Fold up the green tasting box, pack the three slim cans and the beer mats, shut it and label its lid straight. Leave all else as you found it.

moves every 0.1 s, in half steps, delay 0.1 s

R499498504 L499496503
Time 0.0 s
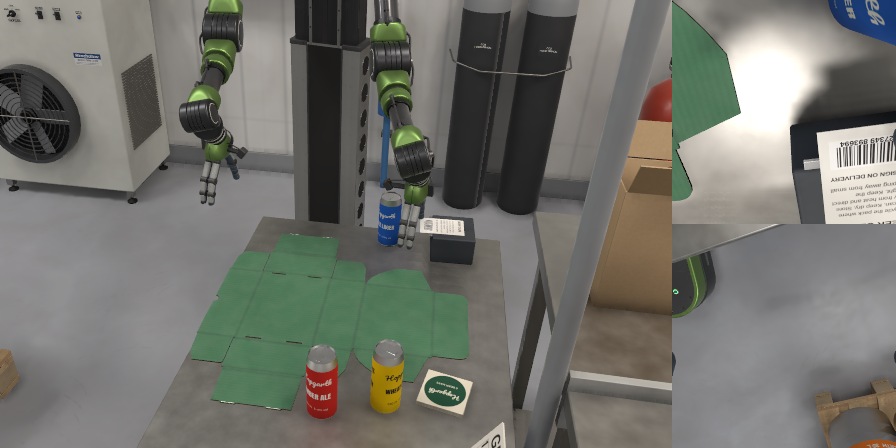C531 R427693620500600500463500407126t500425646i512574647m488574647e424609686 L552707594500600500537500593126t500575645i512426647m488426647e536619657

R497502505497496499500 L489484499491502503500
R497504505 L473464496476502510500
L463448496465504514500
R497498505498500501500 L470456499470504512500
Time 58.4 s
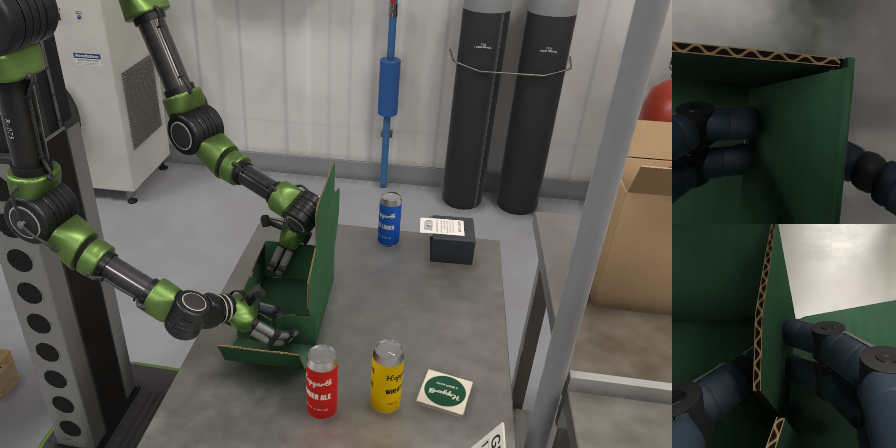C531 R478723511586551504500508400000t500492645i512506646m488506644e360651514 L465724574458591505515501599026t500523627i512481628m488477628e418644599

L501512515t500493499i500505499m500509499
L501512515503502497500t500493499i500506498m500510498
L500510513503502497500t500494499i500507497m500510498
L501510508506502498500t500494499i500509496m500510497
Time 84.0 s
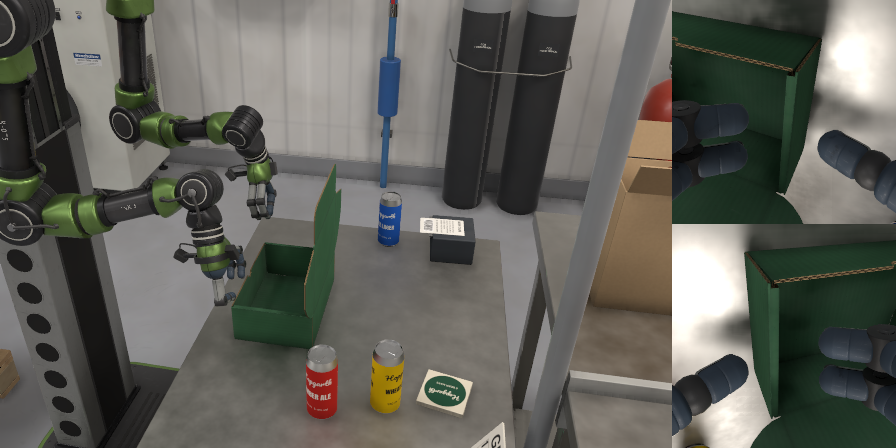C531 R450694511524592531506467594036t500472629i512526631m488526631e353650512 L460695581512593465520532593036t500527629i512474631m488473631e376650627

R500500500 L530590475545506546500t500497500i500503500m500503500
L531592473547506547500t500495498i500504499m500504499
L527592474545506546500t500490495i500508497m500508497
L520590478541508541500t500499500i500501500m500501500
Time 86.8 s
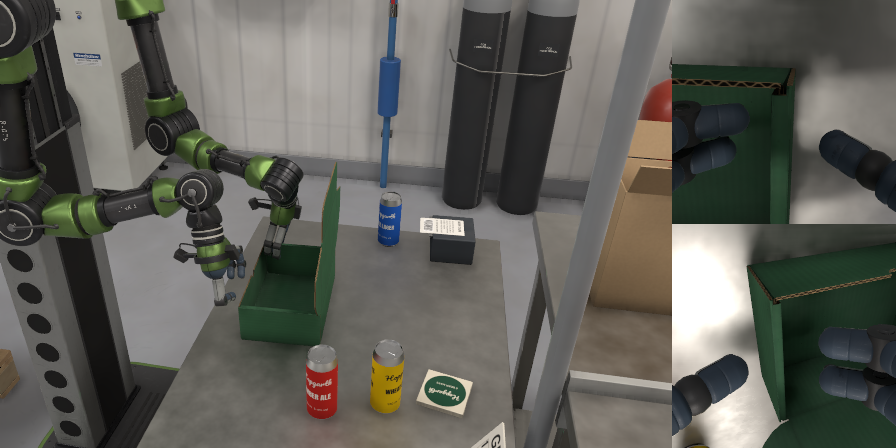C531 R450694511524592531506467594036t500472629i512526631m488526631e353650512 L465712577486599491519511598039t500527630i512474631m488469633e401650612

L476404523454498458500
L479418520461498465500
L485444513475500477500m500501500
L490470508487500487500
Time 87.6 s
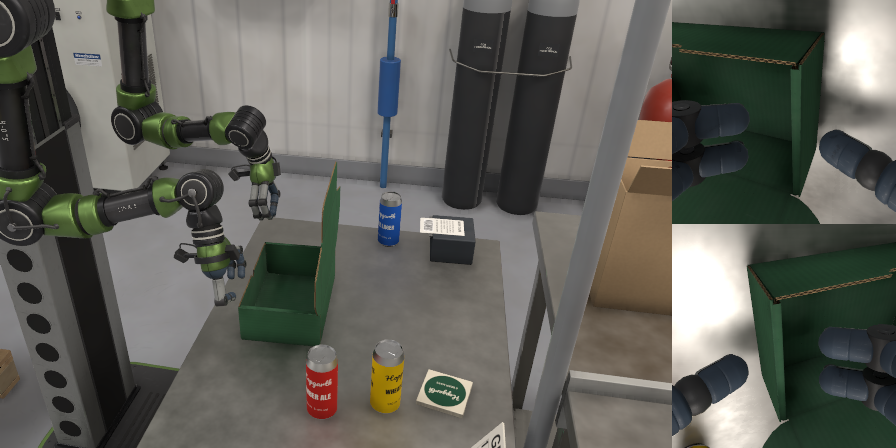C531 R451694511524592531506467594036t500472629i512526631m488526631e353650512 L462694581513592463524533591036t500527630i512474631m488474631e376650627

L515566487532496534500
L523590480544496544500t500495500i500505500m500505500
L525594479547496546500t500498499i500501499m500502499
L522592482544500542500t500493497i500505498m500505498
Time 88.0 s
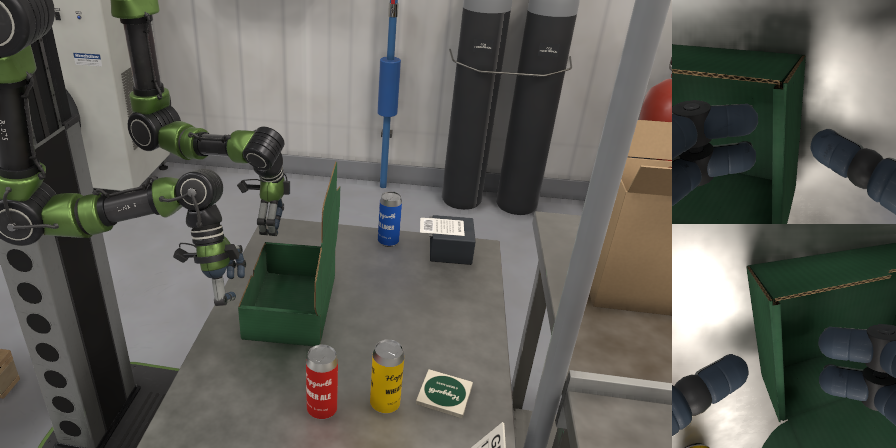C531 R451694511524592531506467594036t500472629i512526631m488526631e353650512 L465708579492598484516517597026t500522630i512479630m488479631e394651617

L516590486539502540500t500497499i500502500m500502500
L508584491534502539500t500494498i500504499m500504499
L499576496530500539500t500502501i500499501m500499501
L496562499521498531500t500502502i500500501m500500501
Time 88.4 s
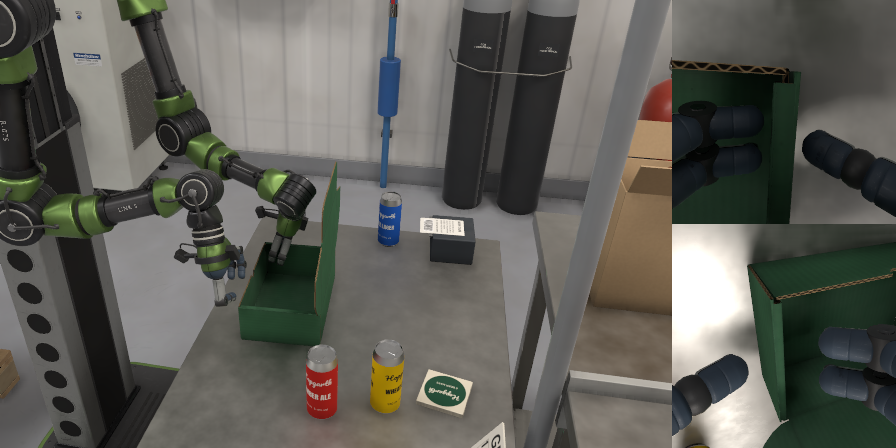C531 R451694511524592531506467594036t500472629i512526631m488526631e353650512 L467721577470595504515500599019t500518628i512482630m488482630e409648606

L494548500513500521500t500503502m500499501
L494534500
L496524499
L494526502
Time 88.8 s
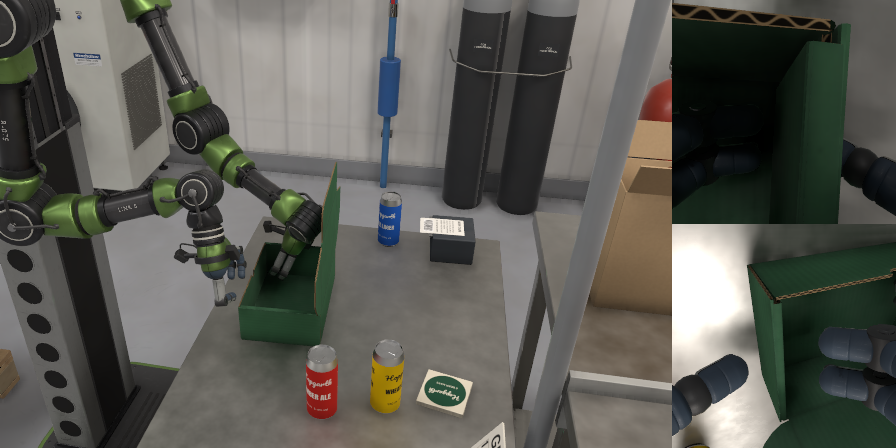C531 R450694511524592531506467594036t500472629i512526631m488526631e353650512 L466729576460591512515494599022t500520630i512481631m488481631e422643597

L494530502
L493530504
L496522506
L494520508m500496505
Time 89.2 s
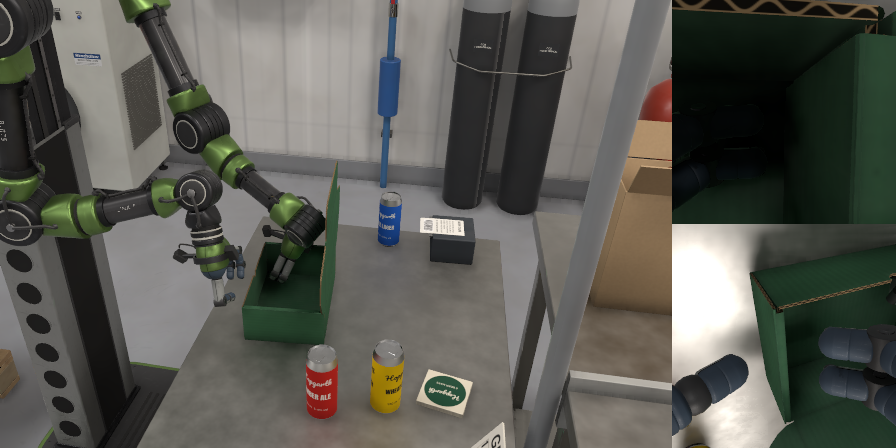C531 R450694511524592531506467594036t500472629i512526631m488526631e353650512 L466731575461591512516494599021t500520630i512481631m488485626e423642596

Lm500495506
L494518508m500494507
Lt500499500m500493508
Lm500492509
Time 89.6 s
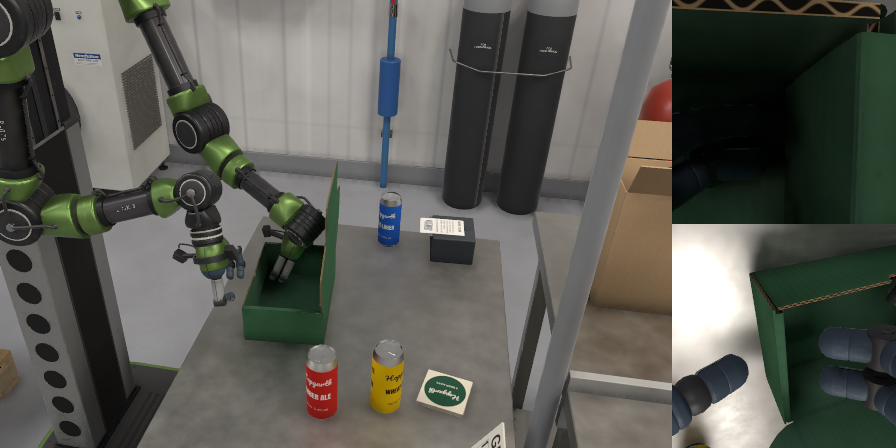C531 R450694511524592531506467594036t500472629i512526631m488526631e353650512 L466731575461591512516494599020t500521630i512481631m488485626e423642596

L494516508m500491509
L496506506t500499499m500489509
L496494506501498502500m500488510
L496486506499498503500m500487510
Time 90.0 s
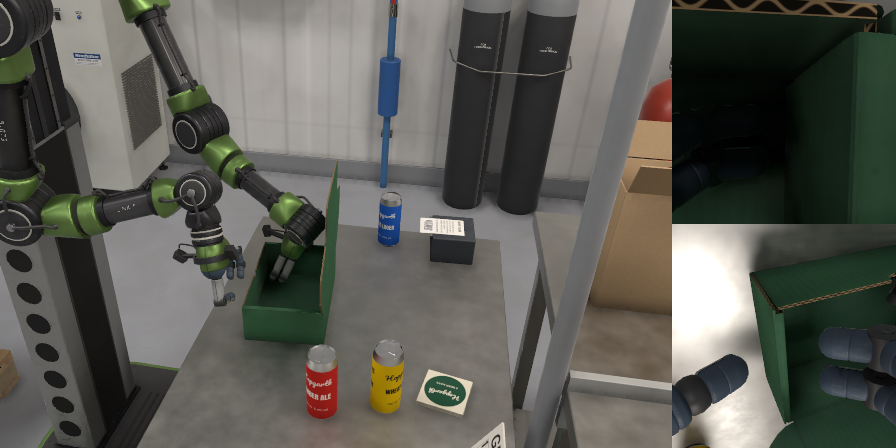C531 R450694511524592531506467594036t500472629i512526631m488526631e353650512 L467730575461591512516494599020t500520630i512481631m488484629e422642596

L494482506497496503500
L491486509496492506500m500489506
L489492512496490506500m500493502
Lm500499499
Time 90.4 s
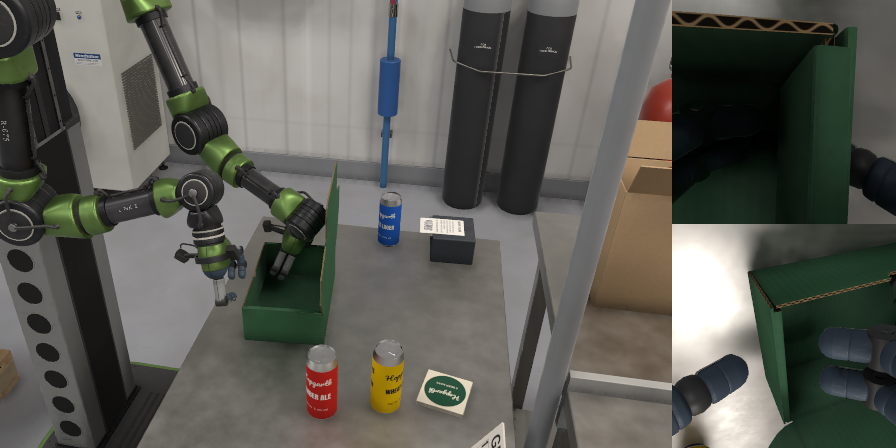C531 R451694511524592531506467594036t500472629i512526631m488526631e353650512 L466728576459591509513496599026t500520629i512481631m488473637e421643598

Lm500507495
Lm500509494
L499500503498500501500
hold
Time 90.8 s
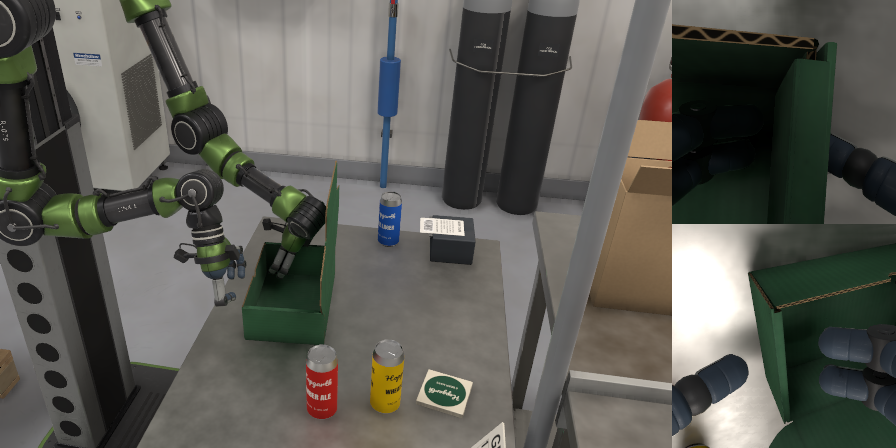C531 R451694511524592531506467594036t500472629i512526631m488526631e353650512 L465728577458590507511497599022t500520629i512481631m488480632e420644599

hold
L496504501
L496510499500498500500
L496514501
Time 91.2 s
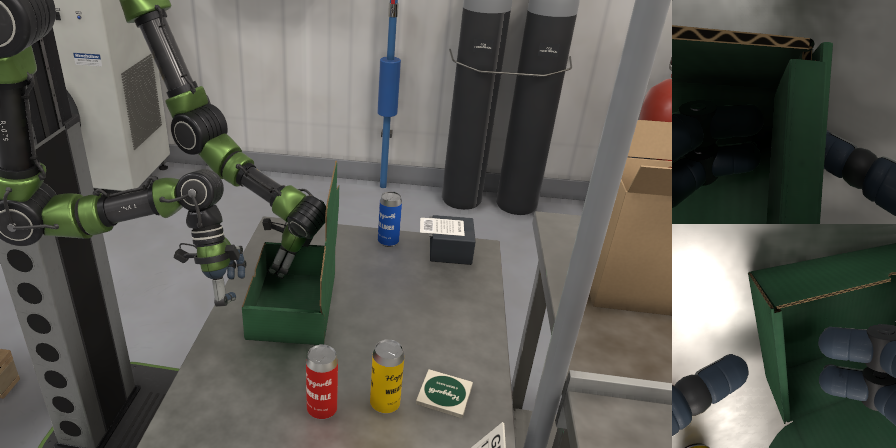C531 R450694511524592531506467594036t500472629i512526631m488526631e353650512 L465728577458590507511498599022t500520629i512481631m488481631e420644599

L496518501
L497518503
L496524506
L494528506
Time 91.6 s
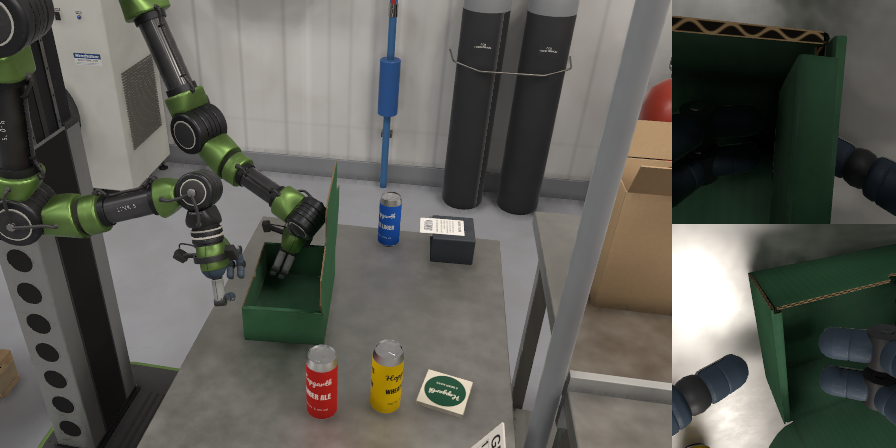C531 R450694511524592531506467594036t500472629i512526631m488526631e353650512 L466730577460592506510498599022t500520629i512481631m488481631e421643599

L494528506
L492528507
hold
hold
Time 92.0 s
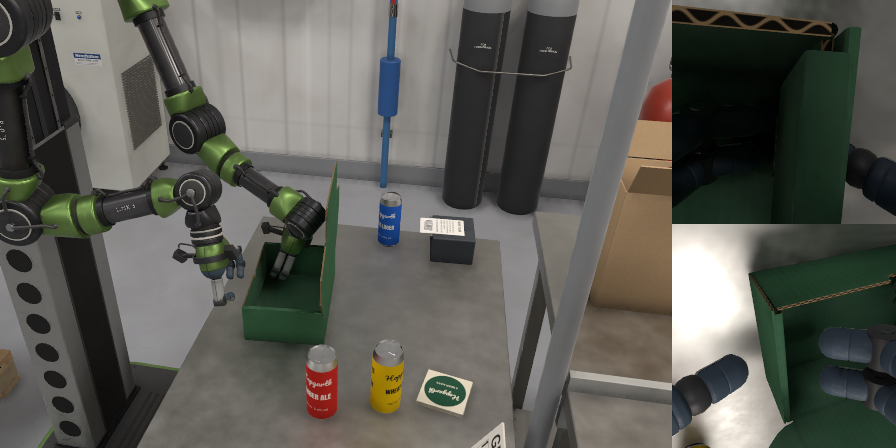C531 R450694511524592531506467594036t500472629i512526631m488526631e353650512 L466730577463593506510498599022t500520629i512481631m488481631e420644599

hold
L492494507499500503500t500505501i500496500m500496500
L494462506495500491500t500507501i500493500m500493500
L494428506487500479500
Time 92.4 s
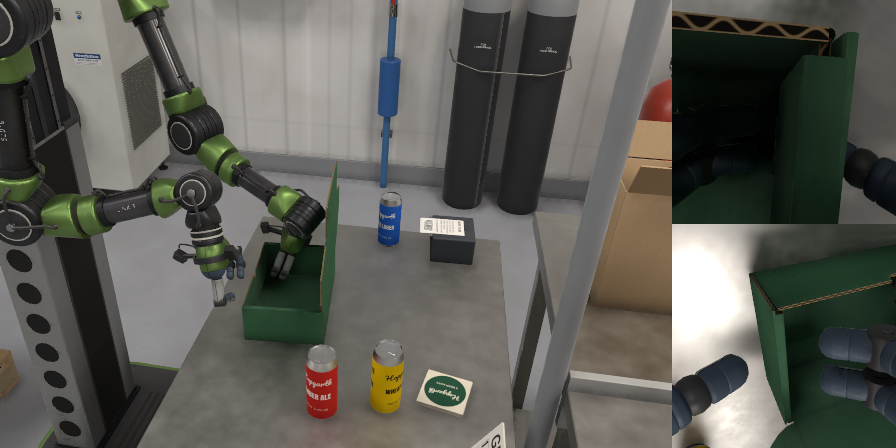C531 R451694511524592531506467594036t500472629i512526631m488526631e353651512 L466729577466594505510498599028t500523630i512478631m488478631e416646602

L494402506476500466500t500504500
L483394512470498460500
L475392519465496457500
L473394522460496454500
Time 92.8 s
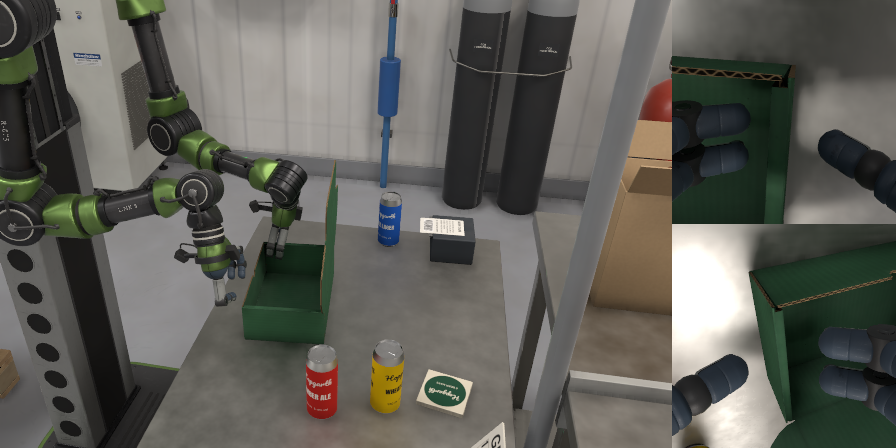C531 R450694511524592531506467594036t500472629i512526631m488526631e353650512 L465711578489599489510513599036t500527630i512474631m488474631e397651614

L473398522457498453500
L478414518463498460500
L483436512473498471500
L492462507485500482500
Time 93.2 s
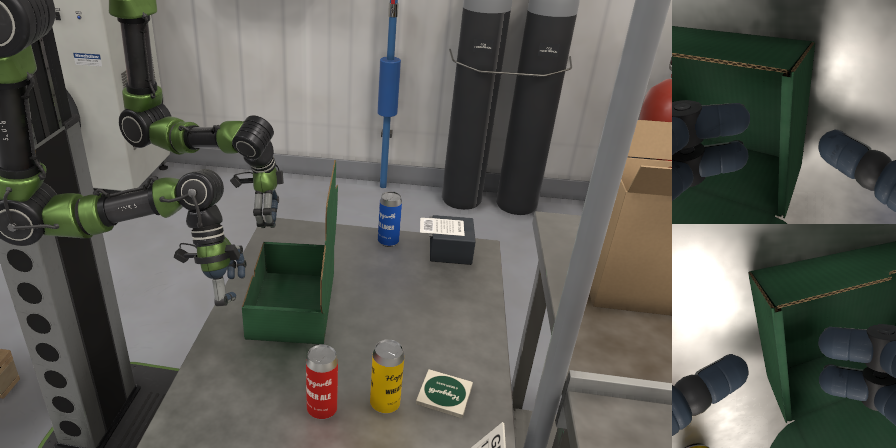C531 R450694511524592531506467594036t500472629i512526631m488526631e353650512 L462696581513594467514531594036t500527630i512474631m488474631e378651626

L494482502493500492500
hold
hold
hold
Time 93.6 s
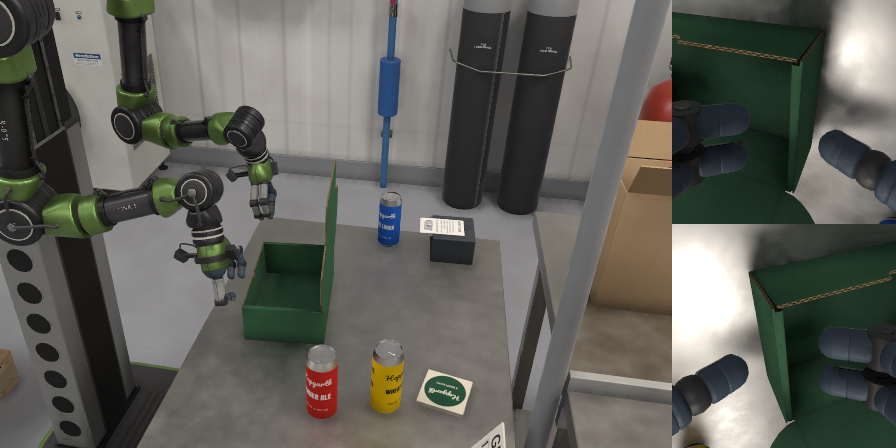C531 R451694511524592531506467594036t500472629i512526631m488526631e353650512 L461694581516592464515533593036t500527630i512474631m488474631e376650627

R513532506490498520500t500504501i500496500m500495500
R527566512477494539500i500495500 L498500501
R541590516470492554500t500505500i500495500m500495500
R545594515466492558500t500501500i500499500m500499500
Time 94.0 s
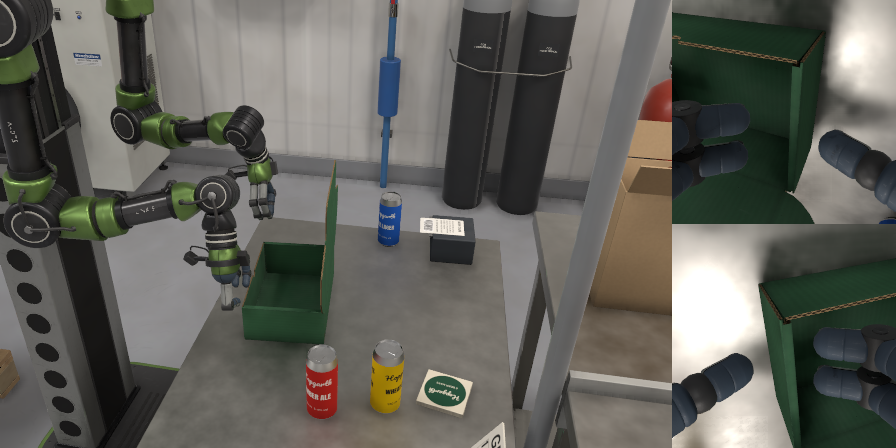C531 R454704513505598521508478597029t500476630i512522631m488522631e367651511 L461694581516592464515533593036t500527630i512474631m488474631e376650627

R540592514468494557500t500505498i500497499m500497499
R534588512472494554500t500503500i500497500m500498500
R518584509480494549500t500504498i500497499m500497499
R504576505488494540500t500500501i500500501m500499500
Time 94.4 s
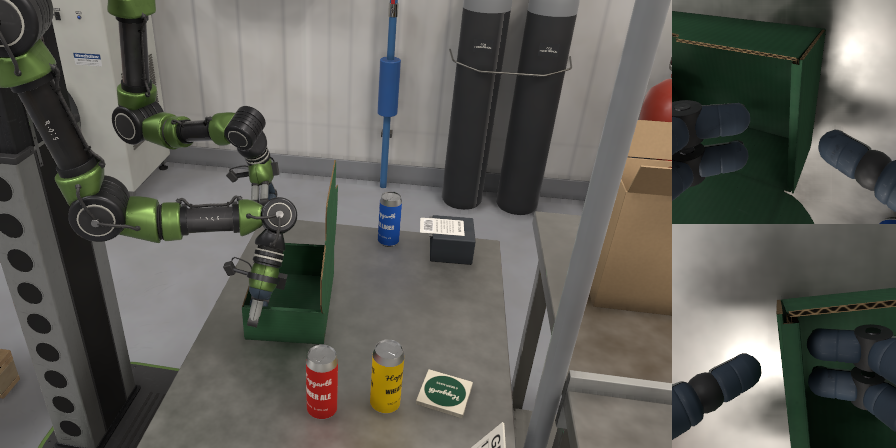C531 R460718514475597505509497600023t500480629i512520630m488520631e388649515 L462694581516592464515533593036t500527630i512474631m488474631e376650627

R496558501493498530500i500499500
R494538500497498518500
R496518499499500509500
hold
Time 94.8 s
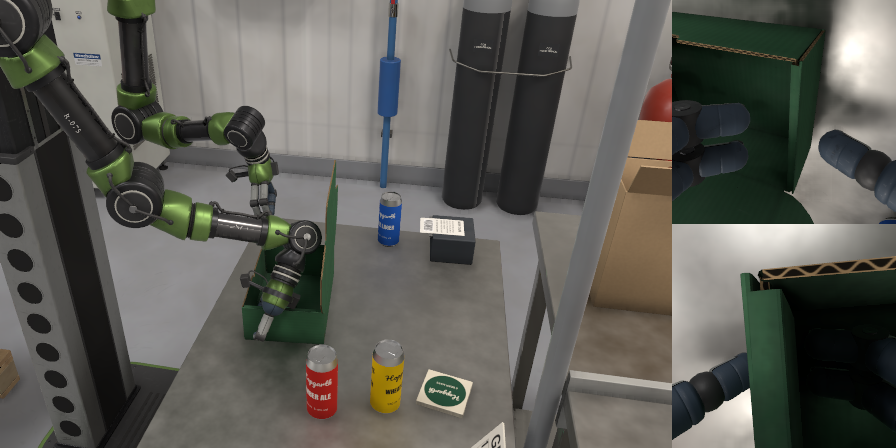C531 R460728515458591501507502600022t500479630i512519631m488519630e406643518 L461694581516592464515533593036t500527630i512474631m488474631e376650627

Rt500501500
hold
hold
R498506501
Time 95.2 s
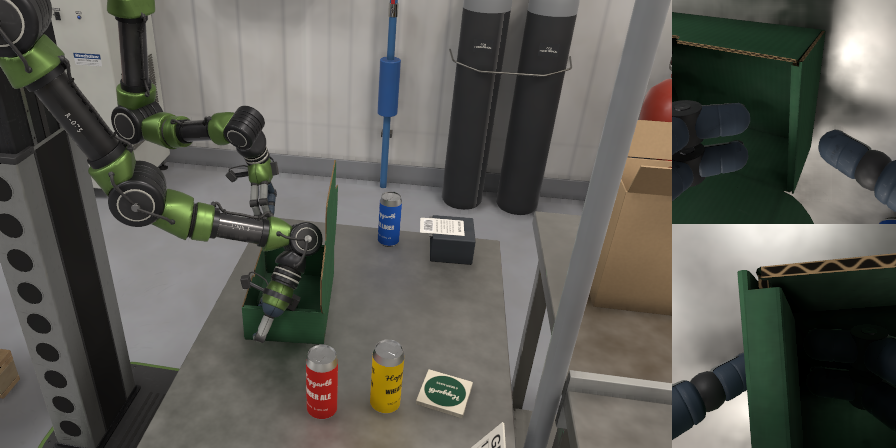C531 R459728515458591500507503600022t500480630i512519631m488519630e406643518 L461694581516592464515533593036t500527630i512474631m488474631e376650627

R497510503
R496514501
R496518499501500502500
R495524497
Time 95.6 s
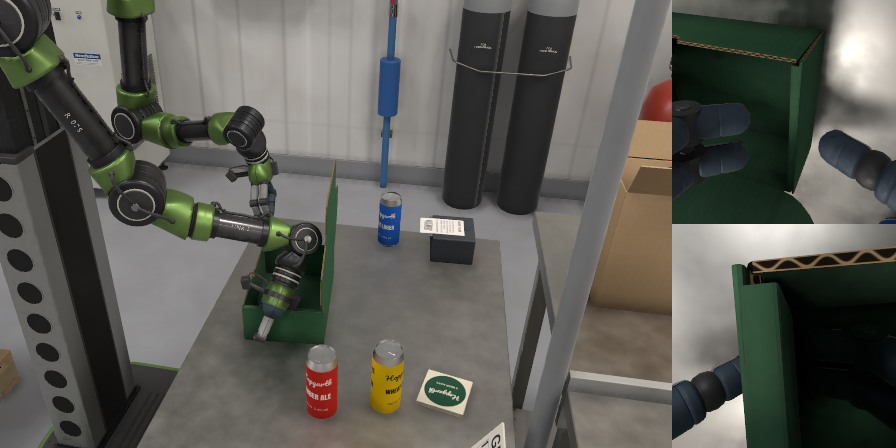C531 R460729515459591501507502600021t500480630i512519631m488519630e406643518 L461694581516592464515534593036t500527630i512474631m488474631e376650627

R493528498
R491532497
R491536497
R488536496
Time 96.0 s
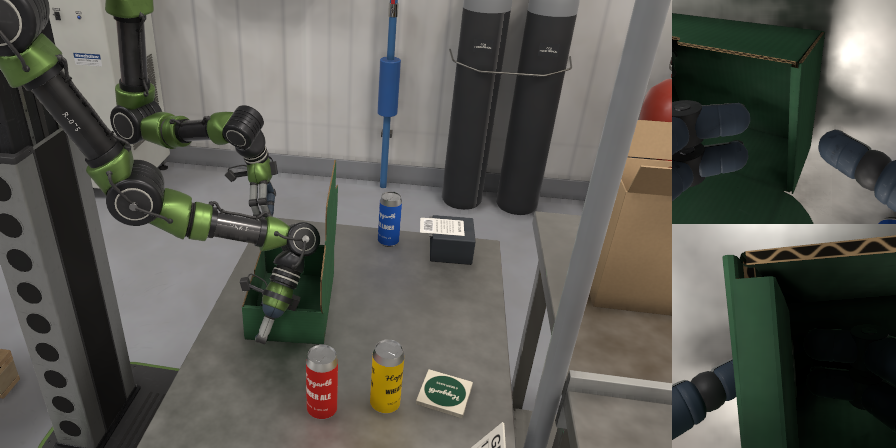C531 R461729515463593500507502600021t500480630i512519631m488519630e406643518 L461694582516592464516534593036t500527630i512474631m488474631e376650627

hold
hold
hold
R489500497502500506500t500493500i500507500m500507500
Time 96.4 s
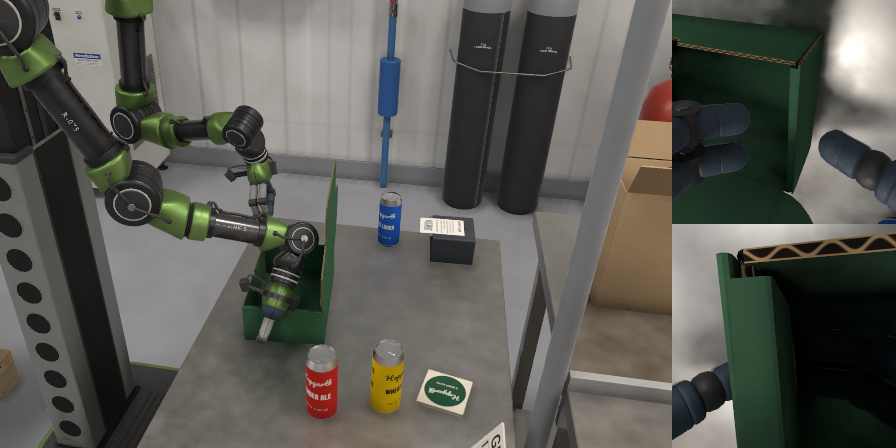C531 R461730515465594500507503600021t500480630i512519631m488519630e405643518 L461694582516592464516534593036t500527630i512474631m488474631e376650627

R493468498504500494500
R492434494509502482500
R492404494515502470500i500503500
R480394490522502457500
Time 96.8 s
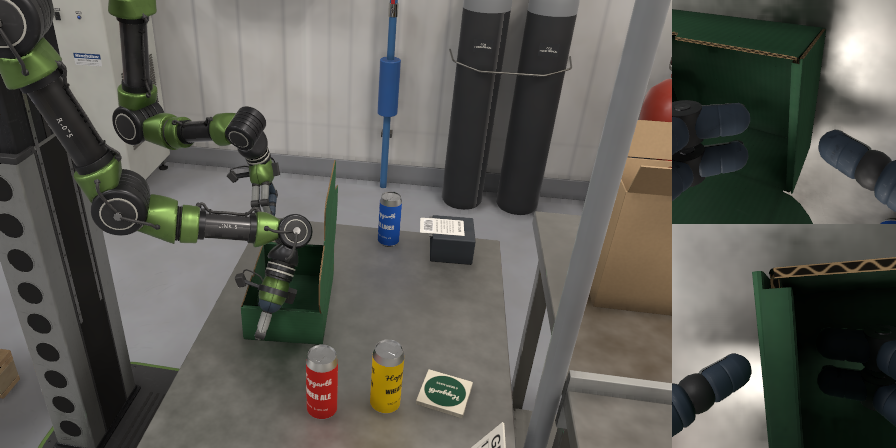C531 R461721514475597505508497600035t500473630i512525631m488526630e392648516 L462694581516592464515534593036t500527630i512474631m488474631e376651627

R473392488530502450500
R470394485534502444500
R469398483534502444500
R474414485528502453500
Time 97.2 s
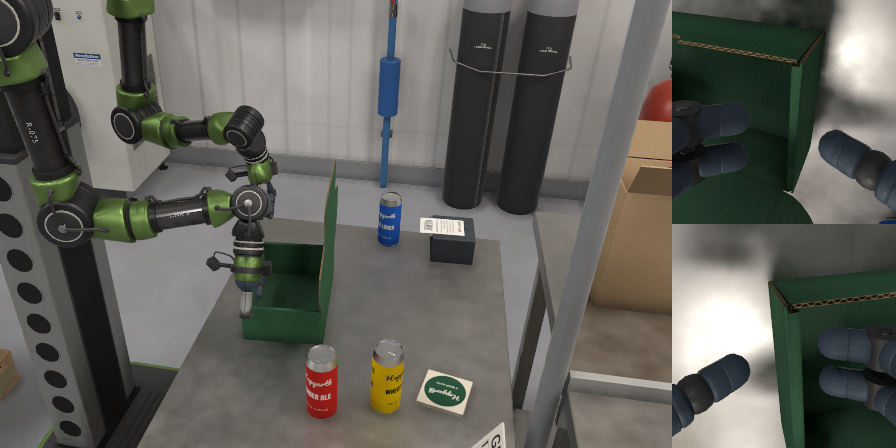C531 R458705513503598521505479598035t500473630i512526631m488526630e374651512 L461694581516592464515534593036t500527630i512474631m488474631e376650627

R480434490522502465500
R488460496512500479500
hold
hold
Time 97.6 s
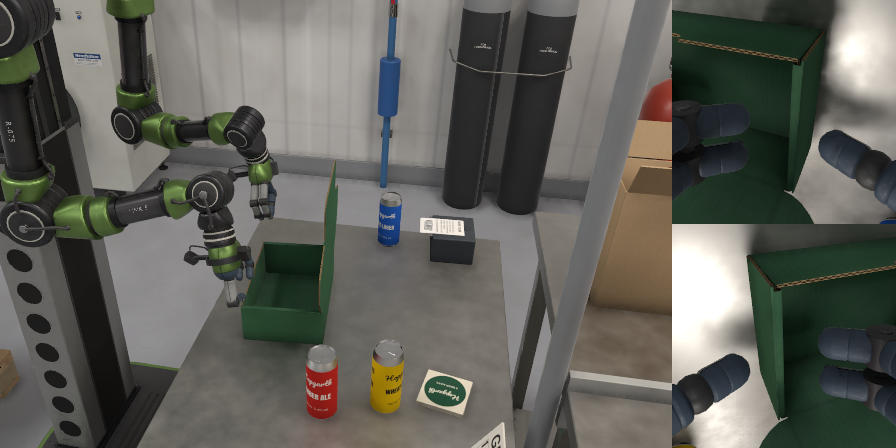C531 R455694511522592532500467594035t500473630i512526631m488526630e358651512 L461694581516592464515533593036t500527630i512474631m488474631e376650627

hold
hold
Lt500502502i500498502m500498502
Lt500513511i500488510m500488510
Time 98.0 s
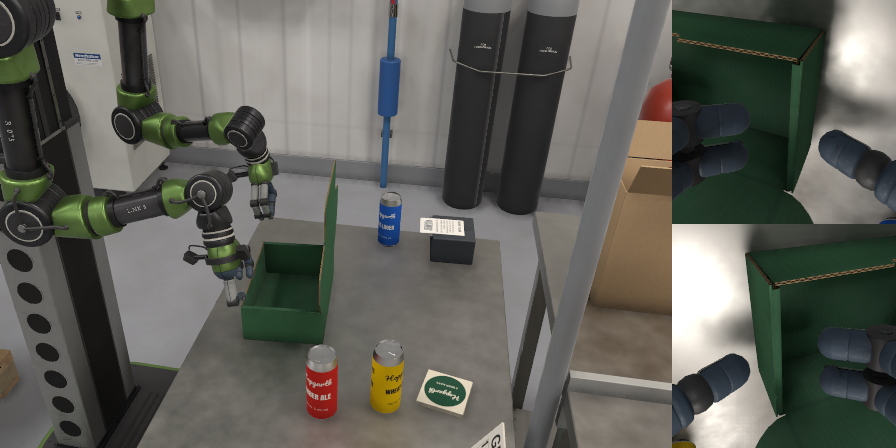C531 R455694511522592532500467594035t500473630i512526631m488526630e357651512 L461694581516592464515533593037t500527630i512474631m488473631e376650627

Lt500530516i500470516m500471516
Lt500540514i500463514m500464514
Lt500534506i500468507m500469507
hold
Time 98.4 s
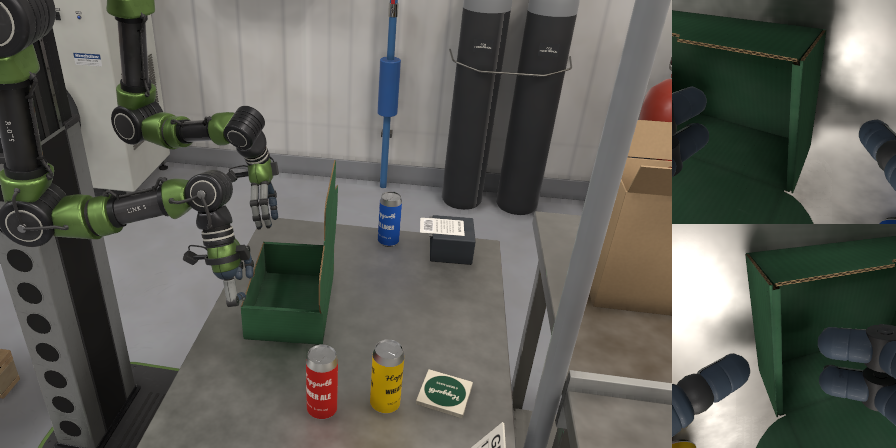C531 R455694511522592532500467594035t500473630i512526631m488526630e358651512 L461694581516592464515533593102t500561647i512442647m488442648e376650627

Lt500509499i500489499m500489499
hold
Lm500496499
Rt500498502i500502502m500502502
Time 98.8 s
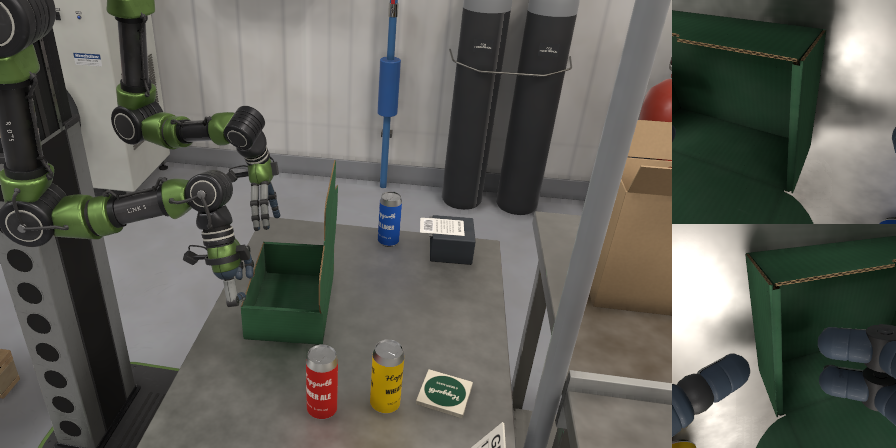C531 R455694511522592532500467594035t500473630i512526631m488526630e358651512 L461694581516592464515533593126t500575646i512426647m488426647e376650627

Rt500487510i500512510m500512510
Rt500470517i500530517m500529517
Rt500460514i500537514m500537514
Rt500466506i500532507m500532507
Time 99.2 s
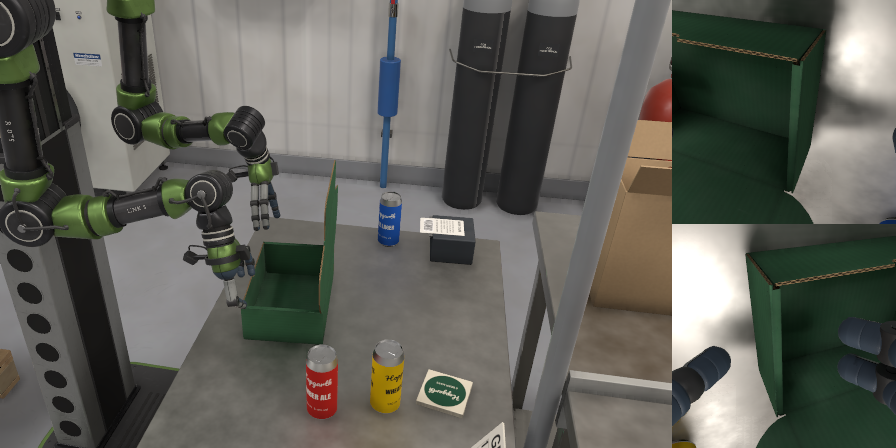C531 R455694511522592532500467594089t500446646i512552647m488552647e358651512 L461694581516592464515533593126t500575646i512426647m488426647e376650627

hold
Rt500491499i500511499m500511499
Rt500496499
hold
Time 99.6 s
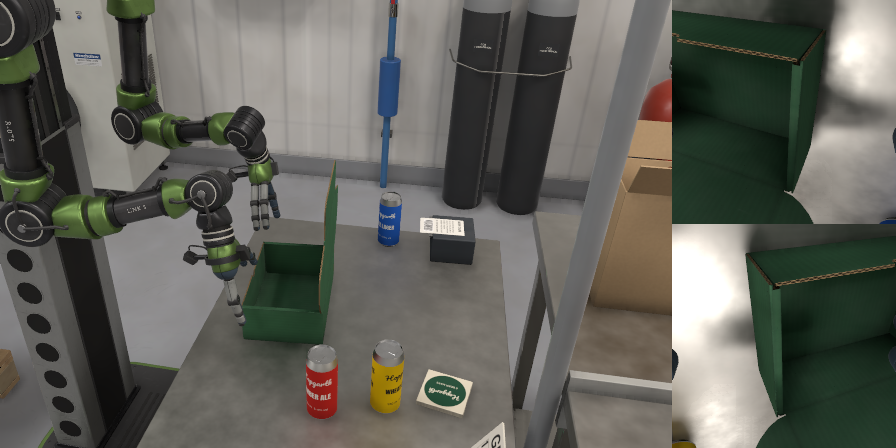C531 R455694511522592532500467594126t500426646i512573647m488573647e358651512 L461694581516592464515533593126t500575646i512426647m488426647e376650627

R511504477491514491500t500509500i500492500m500491500 L518502522501502491500t500491500i500509500m500508500
R535510435475538475500t500512500i500488500m500488500 L555506558505504477500t500488500i500512500m500512500
R559516398461558458500t500512500m500489500 L585510592507506464500t500490499i500511499m500511499
R570518380452568451500t500510499i500491499m500490499 L601512608509506457500t500491499i500510499m500510499
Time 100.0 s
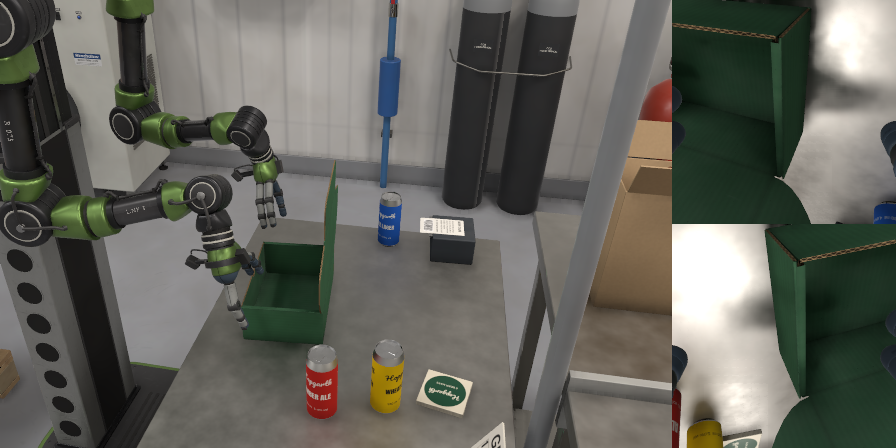C531 R461696502538591516514477596109t500436646i512563647m488562647e357651512 L470695589525590465521530593110t500564646i512437647m488437647e374650627

R575520376451568447500t500511499i500490499m500490499 L606512610509506453500t500490500i500511500m500511500
R582520378452568444500t500511500i500490500m500489500 L608510609509506453500t500489500i500512500m500512500
R585522400454560450500t500505500i500489500m500495500 L614510603509506453500t500489500i500510500m500506500
R585526434458552463500t500506500i500495500m500495500 L620510595511506452500t500497500i500505500m500505500
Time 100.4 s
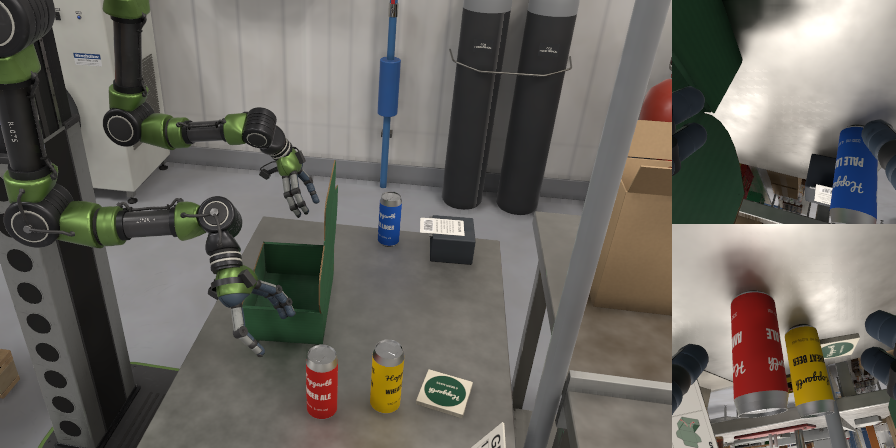C531 R475699479562573471548494587087t500448645i512552647m488551647e364651511 L489697608547582468531518593086t500553646i512450647m488449647e372650622

R569522466469538477500i500496500m500496500 L630512579509506453500t500496500i500503500m500504500
Rt500504500m500497500 L639514561508504455500t500498500i500502500m500503500
R512502498492508496500t500511500i500492500m500492500 L632518540506504460500t500490500i500508500m500507500
R498498501t500504500i500498500m500498500 L610520520504504467500t500499500i500502500m500502500
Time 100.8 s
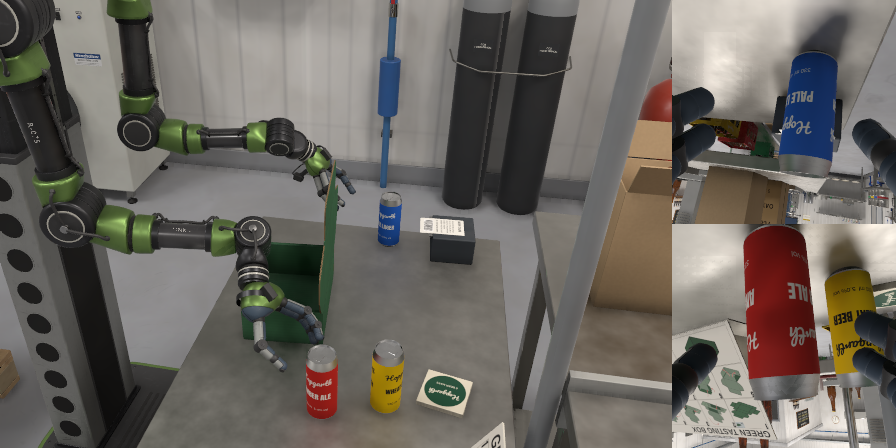C531 R485702475562562451562500578077t500453645i512547647m488547647e376651512 L514699620566569470538504593078t500548646i512454647m488453646e384651620

Rt500499500 L574518507501504477500t500491499i500507500m500508500
Rt500495500m500502500 L539510502t500503499i500497500m500498500
Ri500502500
Lt500505500
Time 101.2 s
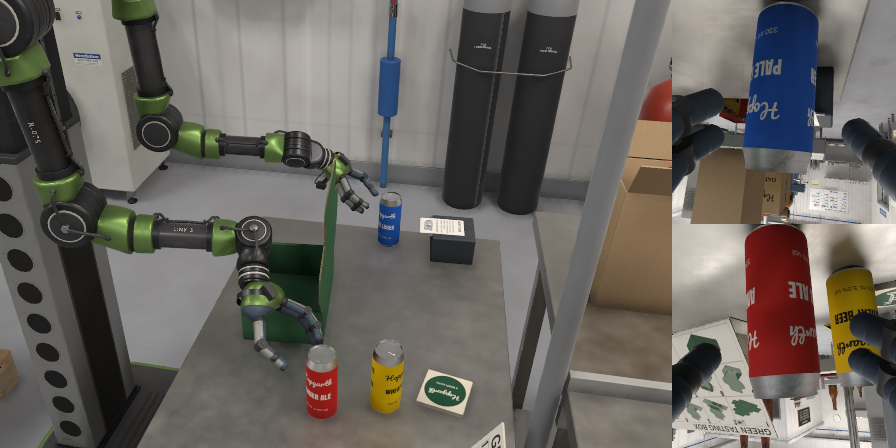C531 R484702475562561451562500578076t500453645i512546647m488546647e376651512 L524702621572562469540500592071t500545645i512456647m488456647e391651620

hold
hold
hold
hold
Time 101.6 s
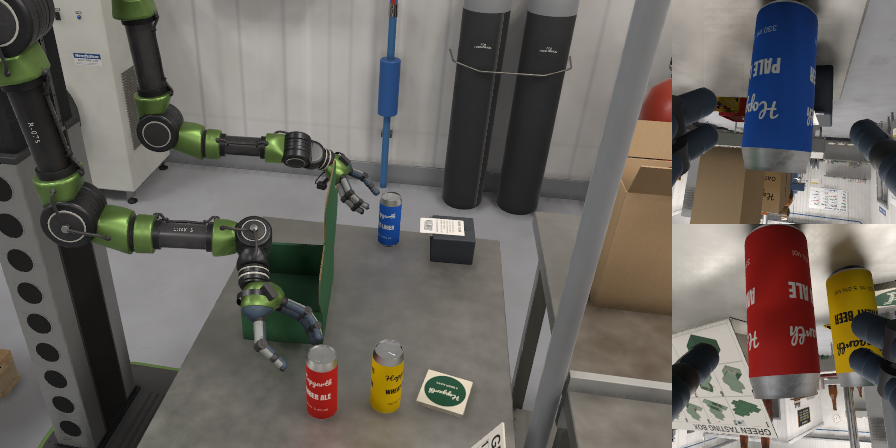C531 R484702475562562451562500578077t500452645i512547647m488546647e376651512 L524702621572562469540500592078t500548645i512453647m488453646e391651620

R499498498 L500496500
hold
hold
R498498501
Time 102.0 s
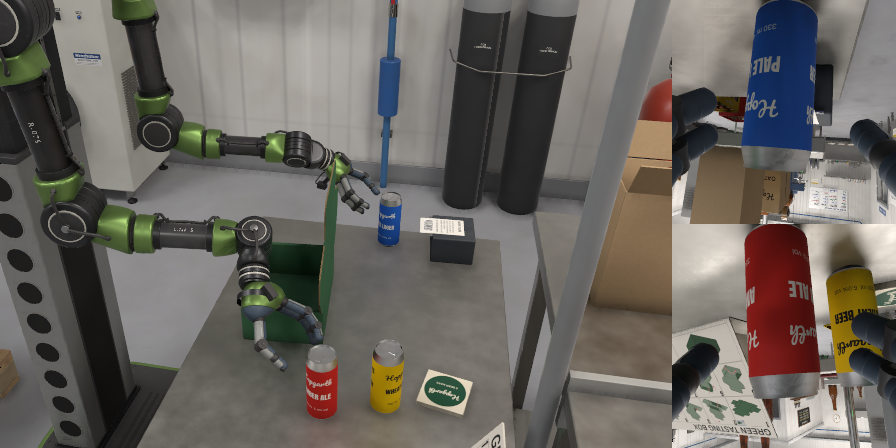C531 R485702475562562451562500578077t500452645i512547647m488546647e376651512 L524701621572562469540500592078t500548645i512453647m488453646e392651620

hold
hold
R515520482
R532542464
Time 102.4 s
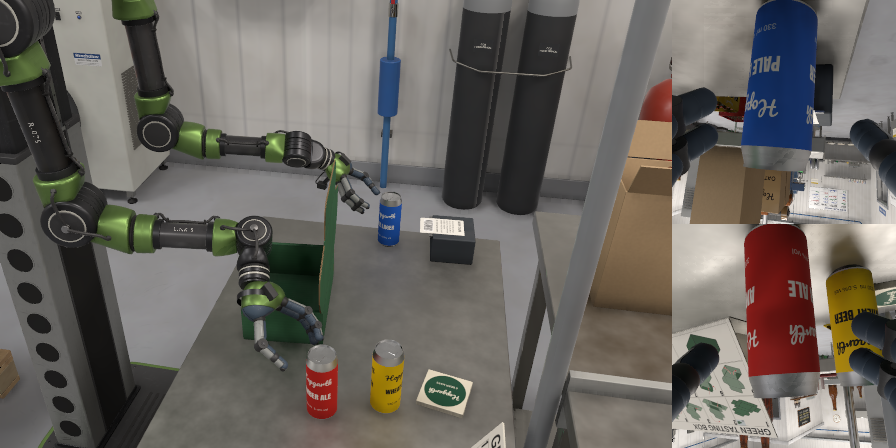C531 R485702475562562451562500578077t500452645i512547647m488546647e376651512 L524701621572562469540500592078t500548645i512453647m488453646e392651620

R544554456
R544548460
R532536470
R519522481
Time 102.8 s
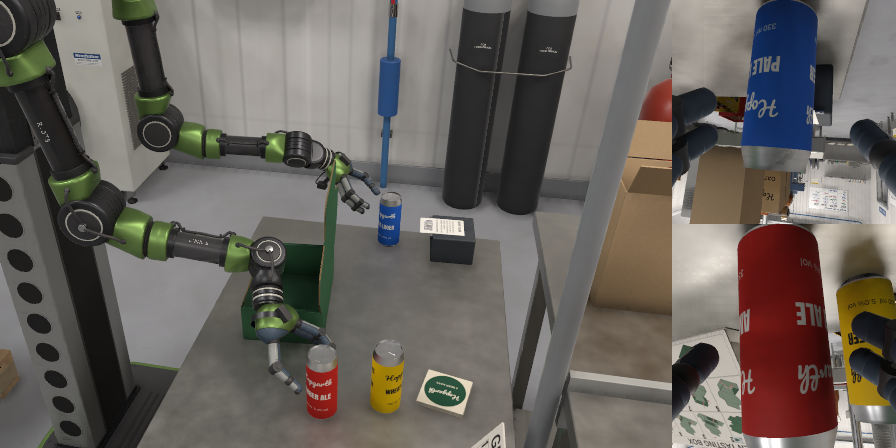C531 R493711467562561451562501578077t500452645i512547647m488546647e387649511 L524701621572562469540500592078t500548645i512453647m488453646e392651620

R508510491 L496498499
hold
hold
Rt500504500i500496500m500496500
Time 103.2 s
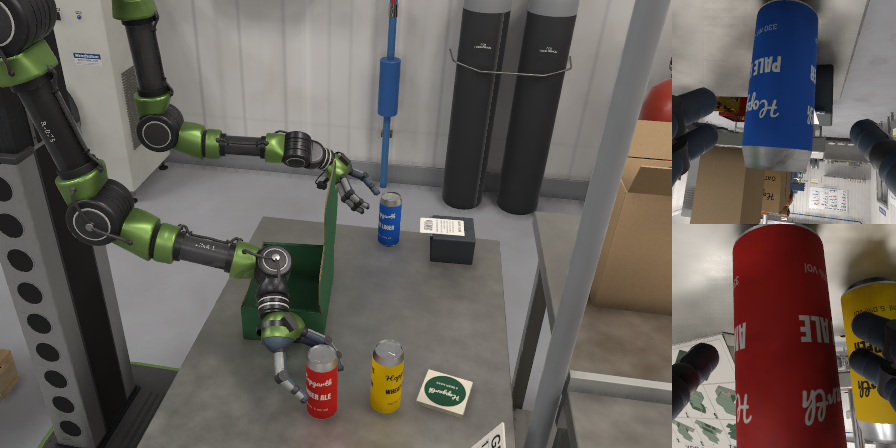C531 R494713466562561451562500578077t500452645i512547647m488546647e389649511 L524701621572562469540500592078t500548645i512453647m488453646e391651620

Rt500505500i500495500m500495500
Rt500505500
Rt500505500i500495500m500495500 L498498501
Rt500505500i500495500m500495500
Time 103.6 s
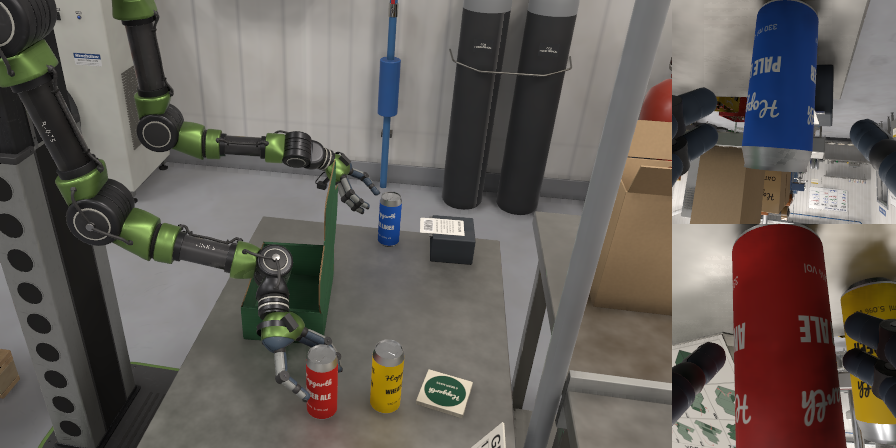C531 R494713466562562451562500578068t500457645i512543647m488542647e389649511 L524701621572562469540500592078t500548645i512453647m488453646e391651620

Rt500505500i500495500m500495500
Rt500505500i500495500m500495500
Rt500505500i500495500m500495500
Rt500505500i500495500m500495500
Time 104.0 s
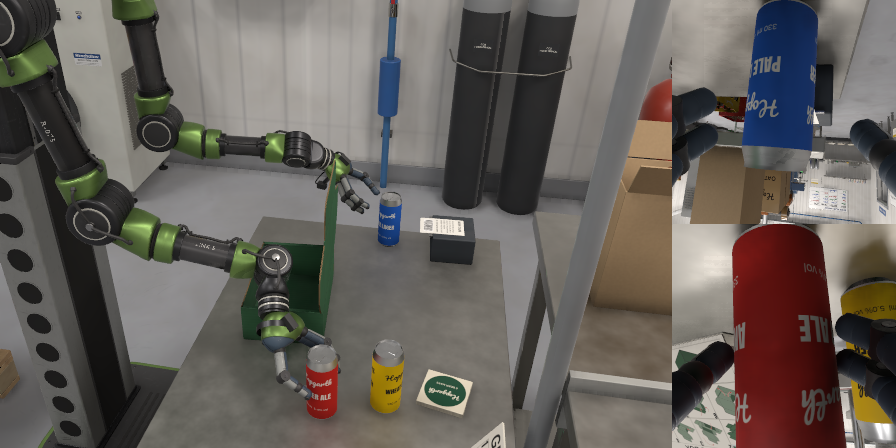C531 R494713466562562451562500578056t500463645i512536647m488536647e389649511 L524701621572562469540500592078t500548645i512453647m488453646e391651620

Rt500505500i500495500m500495500
Rt500499500i500495500m500499500
Rt500505499i500496499m500496499
Rt500514497i500491498m500490498
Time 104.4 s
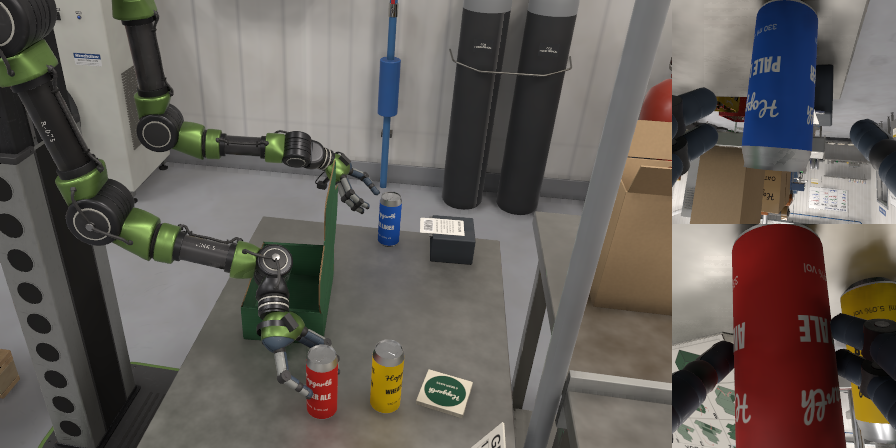C531 R494713466562562451562500578053t500464646i512534647m488535647e389649511 L524701621572562469540500592078t500548645i512453647m488453646e391651620

Rt500522494i500485496m500484496
Rt500523493i500484496m500483496
Rt500523494i500483496m500482496
Rt500522494
